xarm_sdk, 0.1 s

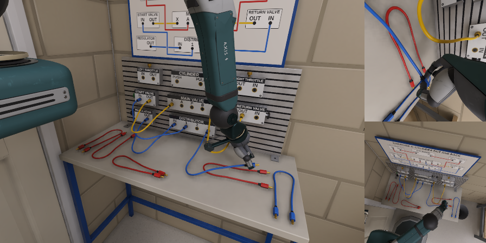R 521 -356 78, -6 -62 -79, 95 20 -23, 2, tips 19 34 106, 20 57 107, 7 45 62. Camera -61 -391 466, 82 42 -39, 47 -88 2
arm.set_servo_cartesian([520.9, -355.7, 78.3, -163.4, 34.9, 111.6])
arm.set_gripper_position(16)
arm.move_thumb(18.5, 34.2, 105.9)
arm.move_index(19.6, 57.1, 107.4)
arm.move_middle(6.6, 44.8, 62.2)

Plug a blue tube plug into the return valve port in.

arm.set_servo_cartesian([536.9, -356.4, 89.9, -156.5, 35.5, 123.2])
arm.set_gripper_position(0)
arm.move_thumb(18.7, 43.1, 101.1)
arm.move_index(20.5, 48.5, 102.8)
arm.move_middle(6.6, 44.6, 62.8)
